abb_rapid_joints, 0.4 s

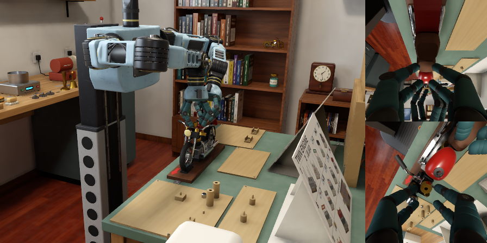R joints 96 28 -101 122 86 -87 57, 348 -77 983, 8 -11 -99, 80 59 0, 30, tips 18 -23 131, 19 23 131, -19 22 131, -19 -23 131. L joints 79 63 -98 132 -89 44 63, 338 46 972, 1 -62 -79, 100 0 1, 21, tips 18 18 130, 19 -19 130, -19 -13 128, -19 13 128. Torso joints 742. Base. Camera 803 -1242 1370, -38 88 -29, 91 40 2
T_ROB_R: MoveAbsJ [95.8,28.2,-101.0,122.0,86.0,-87.4,57.3], vmax, fine, tool0;
T_ROB_R: g_MoveTo 30.3;
T_ROB_R: Set_thumb [18.1,-23.3,131.0];
T_ROB_R: Set_index [18.6,23.2,131.2];
T_ROB_R: Set_middle [-18.6,22.4,131.0];
T_ROB_R: Set_ring [-18.6,-22.6,130.9];
T_ROB_L: MoveAbsJ [78.9,63.1,-97.7,132.3,-89.3,44.5,63.0], vmax, fine, tool0;
T_ROB_L: g_MoveTo 21.5;
T_ROB_L: Set_thumb [18.4,18.4,129.7];
T_ROB_L: Set_index [18.6,-19.3,129.7];
T_ROB_L: Set_middle [-18.6,-12.8,128.4];
T_ROB_L: Set_ring [-18.6,12.9,128.4];
Set_torso [742.1];
Set_base [0.0,0.0,0.0];

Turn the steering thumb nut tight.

T_ROB_R: MoveAbsJ [96.6,29.2,-100.9,123.3,84.4,-85.2,34.1], vmax, fine, tool0;
T_ROB_R: g_MoveTo 30.2;
T_ROB_R: Set_thumb [18.1,-23.2,131.0];
T_ROB_R: Set_index [18.6,23.2,131.1];
T_ROB_R: Set_middle [-18.6,22.4,130.7];
T_ROB_R: Set_ring [-18.6,-22.7,130.6];
T_ROB_L: MoveAbsJ [78.5,62.9,-97.8,131.9,-89.2,44.2,62.7], vmax, fine, tool0;
T_ROB_L: g_MoveTo 6.3;
T_ROB_L: Set_thumb [18.3,14.6,129.2];
T_ROB_L: Set_index [16.6,-13.9,129.4];
T_ROB_L: Set_middle [-18.6,-12.5,128.3];
T_ROB_L: Set_ring [-18.6,12.5,128.2];
Set_torso [738.9];
Set_base [-0.2,0.0,0.0];
